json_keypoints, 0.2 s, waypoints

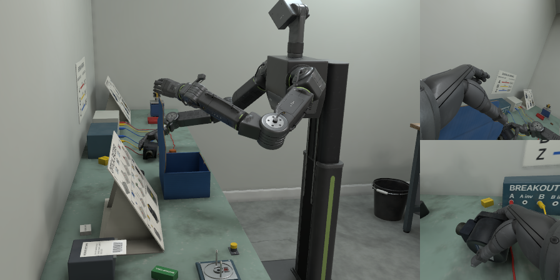R 635 -318 53, 15 69 -71, 99 -12 8, 81, tips 13 -13 102, 18 91 104, 3 90 106, -10 90 102, -24 88 86. L 573 64 404, -4 -96 -29, -90 16 -41, 81, tips 13 10 103, 18 -89 104, 3 -89 105, -11 -90 102, -24 -88 86. Base. Camera 718 1725 655, -17 -95 -26, -98 18 2
{"right": {"points": [617.7, -401.2, 137.4, 585.5, -311.9, 48.4, 684.9, -324.2, 56.8], "thumb": [13.5, -12.9, 102.4], "index": [18.1, 91.0, 103.5], "middle": [3.4, 89.6, 105.5], "ring": [-10.4, 90.1, 102.1], "little": [-23.8, 87.7, 85.8]}, "left": {"points": [577.5, 178.6, 438.9, 527.3, 72.0, 383.8, 617.7, 55.7, 424.7], "thumb": [12.6, 10.3, 103.3], "index": [17.8, -89.0, 104.3], "middle": [3.3, -89.5, 105.3], "ring": [-10.6, -90.1, 102.1], "little": [-23.6, -87.9, 85.7]}, "base": [0.0, 0.0, 0.000]}

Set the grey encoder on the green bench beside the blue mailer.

{"right": {"points": [617.4, -399.9, 136.1, 588.9, -311.4, 47.0, 681.3, -322.9, 55.1], "thumb": [12.5, -10.2, 103.6], "index": [17.9, 88.2, 105.0], "middle": [3.4, 84.6, 105.5], "ring": [-10.4, 85.1, 102.1], "little": [-23.8, 84.7, 87.8]}, "left": {"points": [577.6, 178.1, 438.9, 527.4, 71.5, 383.8, 617.8, 55.2, 424.8]}, "base": [0.1, 0.0, 0.000]}
